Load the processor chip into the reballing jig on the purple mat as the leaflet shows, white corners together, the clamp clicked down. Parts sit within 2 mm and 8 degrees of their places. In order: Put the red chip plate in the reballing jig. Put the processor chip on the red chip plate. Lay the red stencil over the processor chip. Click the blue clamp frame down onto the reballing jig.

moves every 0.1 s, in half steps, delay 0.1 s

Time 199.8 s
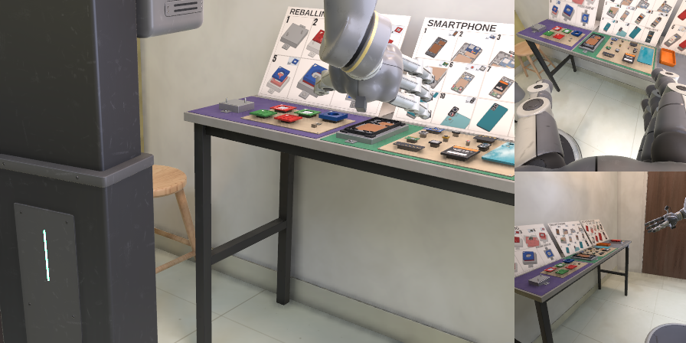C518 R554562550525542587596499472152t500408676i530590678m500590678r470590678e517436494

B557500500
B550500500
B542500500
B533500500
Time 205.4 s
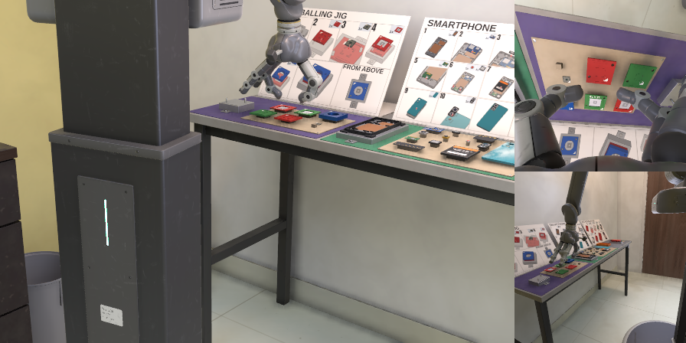C518 R523597692506599513416498554051t500462660i530625657m500536663r470625657e495441643

hold
hold
R498518497
R495538494
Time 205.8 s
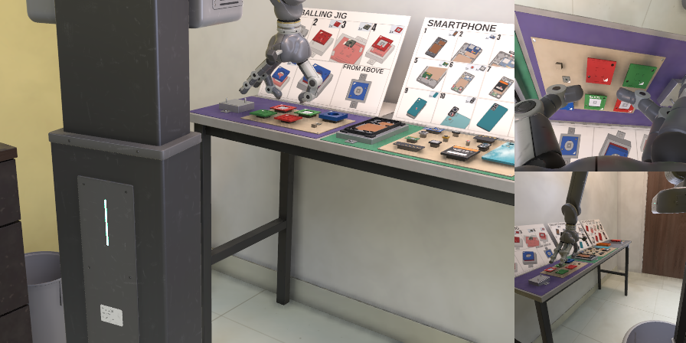C518 R522598692505599513416497554051t500462660i530625657m500536663r470625657e496442644

R495546494
R496542498
R496534498
R499524498t500505497m500496497
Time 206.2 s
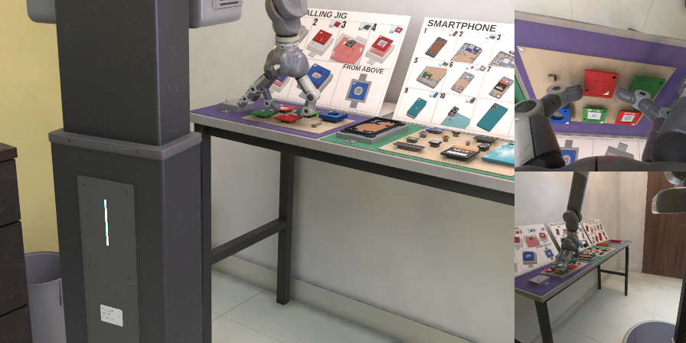C518 R521608691505599513416497554051t500462660i530625657m500536663r470625657e498449647

R499514498t500506497
R500506500t500505498m500496498
Rt500500499m500499499
R500502500t500501499i500497502m500496499r500497502
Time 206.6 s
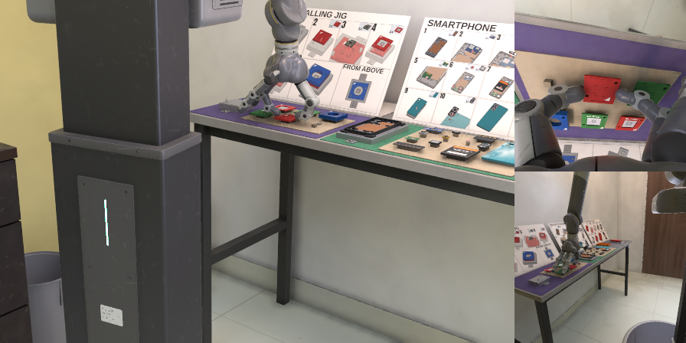C518 R521609691505599513416497554046t500464658i530625657m500534660r470625657e499450647

Rt500502499i500493506m500495498r500493506
Ri500493506r500493506
R500496500t500503499i500493505m500494498r500493505
R500488500i500492506r500492506
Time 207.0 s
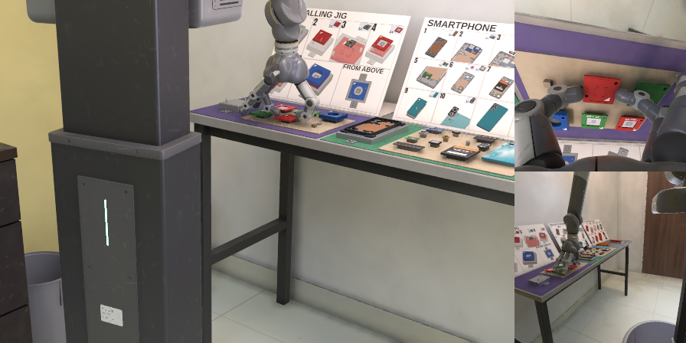C518 R521609691505599513416497554045t500464658i530617663m500532660r470617663e499450647

R500468500t500504498i500492505m500494498r500492505
R500456500i500492505m500493498r500492505e483464488
R500468500i500492505r500492505
R500490500500498500500i500492505r500492505
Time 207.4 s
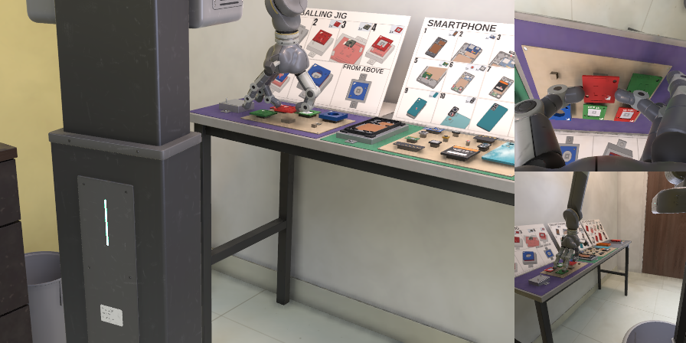C518 R521602691505599513416497554045t500464658i530607669m500533660r470607669e496445645

Ri500492504r500492504
Rt500505499i500492504r500492504
R497496502t500506498m500490497
R486488514500502500500t500508498i500501500m500488496r500501500
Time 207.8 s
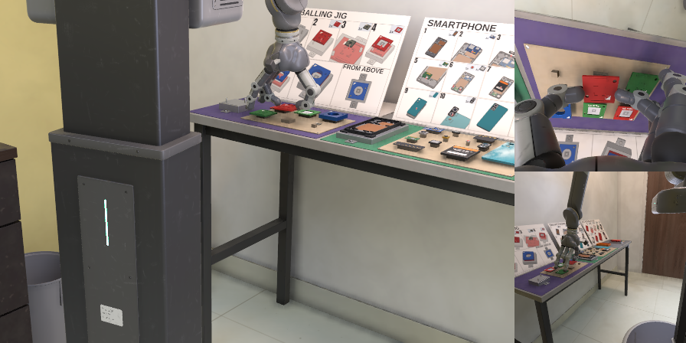C518 R521602691505599513415497553045t500464658i530598674m500532660r470598674e496444645

R475478530500504500500t500508497i500505498m500487495r500505498
R459478548500504500500t500509497i500506497m500486495r500506497
R443484563500504500500m500485494
R433492573499506498500t500510496
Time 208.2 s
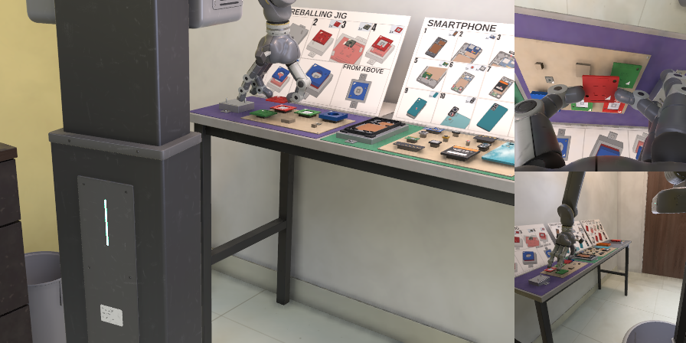C518 R512598701505599513417497556045t500464658i530603672m500532660r470603672e486444648

R429496578499506498500
R428500580500504500500t500511496m500483493e424534529
R429504578502504499500i500499501m500482493r500499501
R434510572502504499500
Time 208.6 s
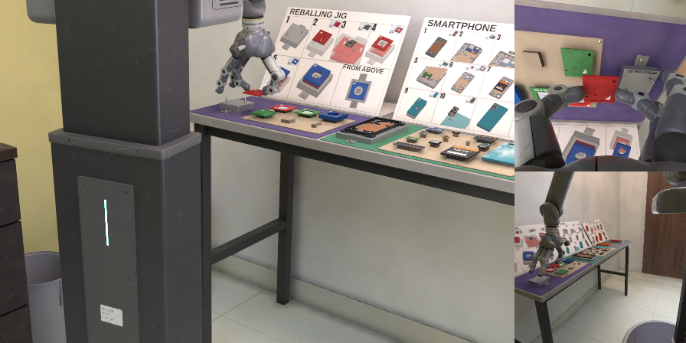C518 R497598719506599513420498559044t500464658i530604672m500532660r470604672e469451655

R443516563500504500500t500512495i500497501m500481492r500497501
R461520544500504500500
R475522527503504500500t500514494i500497501m500479491r500497501
R490514513
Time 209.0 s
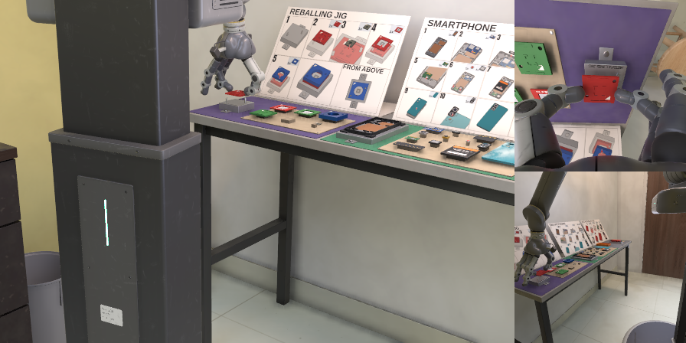C518 R487602729507599512422498562044t500464658i530600673m500532660r470600673e461460658

R498504504i500498502m500478490r500497502
Rt500515494i500497502m500477490
hold
Rt500516493i500497501m500476489r500497501
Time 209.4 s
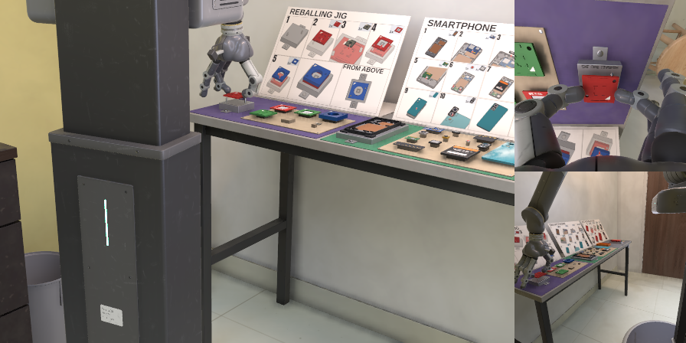C518 R487603730507599513422497562044t500464659i530598675m500532660r470598675e461460659

R502502499
R502504499499500498500
R500506497i500499501r500499501
R499508498
R500510500
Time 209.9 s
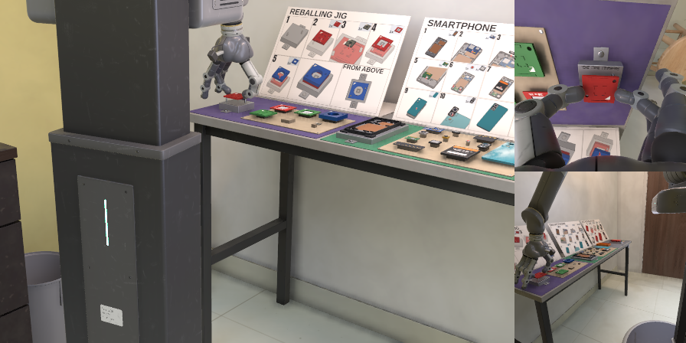C518 R487604729507599512422498562044t500464659i530596676m500532660r470595676e460462659

R500510500
R499510498
R499510498
R499510498
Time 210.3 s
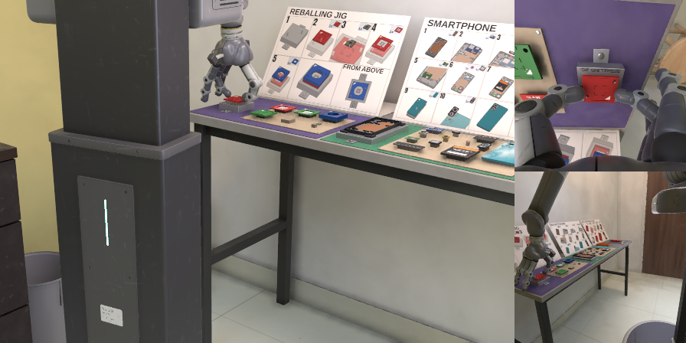C518 R487606730508599512422498562044t500464659i530595676m500532660r470595676e461463660

R499508498
hold
R499502498
hold
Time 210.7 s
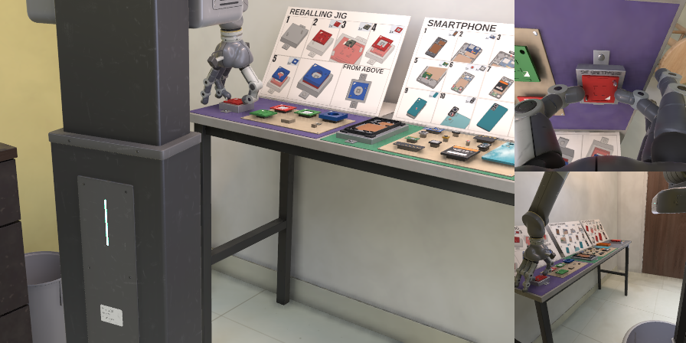C518 R487607730508599512422498562044t500464659i530595676m500532660r470595676e461464660

hold
R499500498t500508497m500488496
R499498498t500500499m500499500
R499496498t500499502m500501500
R500490500t500497505m500503501
R500480500t500499503
R503470498t500502499i500530480m500495500r500530480
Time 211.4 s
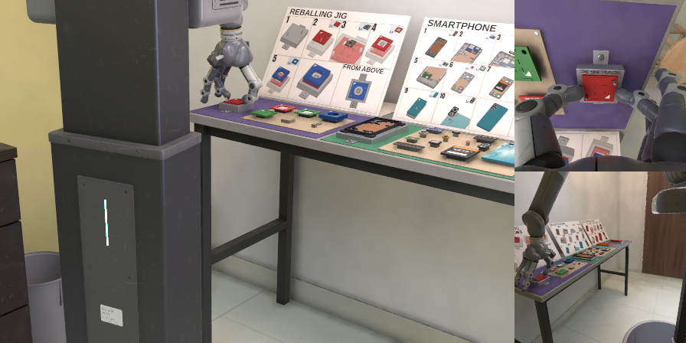C518 R487605730507599513422498562049t500462662i530595676m500534661r470595676e461462659

R520470484497498502500t500512496m500489499
R539474469495498504500t500504497i500520486m500496499r500521486
R561484455494496505500t500500498i500507494m500497500r500508494e547472489
R569492446492494506500t500505499m500496500
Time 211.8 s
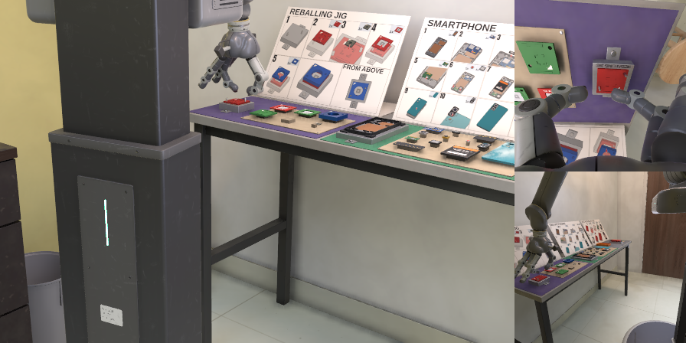C518 R495599723505599510420498560036t500468658i530623658m500527660r470624657e467455657

R573498440492494506500t500506498i500499500m500492497r500499501
R575500441492496506500t500512496i500493505m500485493r500495504
R576504441492496506500t500501500i500501499m500499500r500500499
R573506440491496505500t500503499i500500501m500496499r500499500
